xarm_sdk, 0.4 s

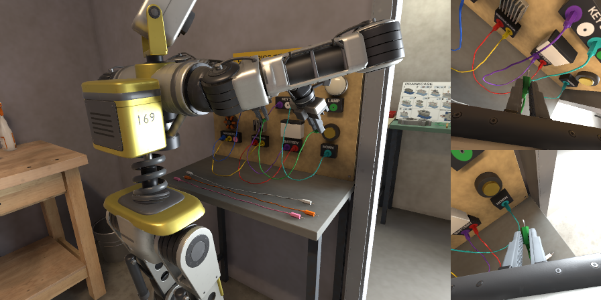R 466 -264 244, 54 -16 -83, -36 -93 -5, 13. L 470 -51 262, 58 -1 -81, 38 -88 29, 13. Base. Camera -417 -600 461, 73 62 -29, 63 -77 -5
right.set_servo_cartesian([466.2, -264.0, 243.8, -176.3, -34.1, -23.4])
right.set_gripper_position(97)
left.set_servo_cartesian([469.9, -51.2, 262.0, 160.5, -30.3, 33.8])
left.set_gripper_position(97)
base.move(0.0, 0.0, 0.0)

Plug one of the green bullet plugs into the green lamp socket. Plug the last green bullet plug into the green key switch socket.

right.set_servo_cartesian([526.1, -260.5, 289.9, -174.4, -34.8, -9.7])
right.set_gripper_position(0)
left.set_servo_cartesian([522.5, -123.5, 300.9, 155.2, -31.4, 20.3])
left.set_gripper_position(0)
base.move(0.1, 0.0, 0.0)
